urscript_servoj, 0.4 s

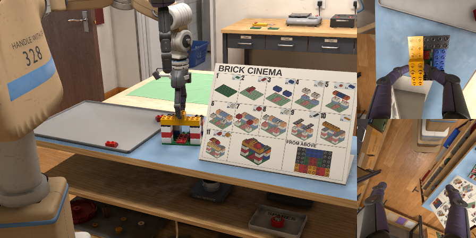R joints 136 14 -110 90 -83 44 71, 375 -164 409, 0 0 -100, 0 100 0, 126, tips 0 -74 146, 0 74 147. L joints 91 39 -112 83 -69 4 29, 420 342 108, -2 0 -100, 26 96 0, 25, tips 0 21 145, 0 -20 145. Torso joints 637. Base. Camera 361 -989 594, 4 93 -36, 100 -6 -5
servoj([2.3792, 0.2374, -1.9203, 1.5762, -1.4566, 0.7758, 1.2423]) # right
rq_move(0) # right
set_thumb([0.000, -0.074, 0.146]) # right
set_index([0.000, 0.074, 0.147]) # right
servoj([1.5927, 0.6803, -1.9580, 1.4415, -1.2099, 0.0714, 0.5017]) # left
rq_move(205) # left
set_thumb([0.000, 0.021, 0.145]) # left
set_index([0.000, -0.020, 0.145]) # left
set_torso([0.637])
set_base([0.000, 0.000, 0.0000])

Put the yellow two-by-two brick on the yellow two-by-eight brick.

servoj([2.3833, 0.2419, -1.9142, 1.5868, -1.4579, 0.7756, 1.2500]) # right
servoj([1.6152, 0.6947, -1.9454, 1.4748, -1.2345, 0.0750, 0.5180]) # left
rq_move(180) # left
set_thumb([0.000, 0.028, 0.145]) # left
set_index([0.000, -0.028, 0.146]) # left
set_base([0.000, 0.000, -0.0001])
